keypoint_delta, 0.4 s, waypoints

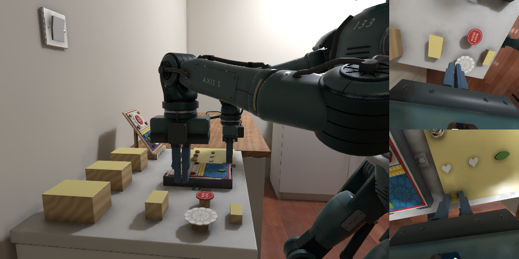R 116 266 839, 0 100 1, 13 -1 99, 23. L -27 193 494, 0 100 0, 99 0 -13, 5. Base. Camera 291, 0 19 98, 100 0 0

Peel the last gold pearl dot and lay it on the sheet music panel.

R500500502501501511498501483 L500500500505501500496501502 B500500500
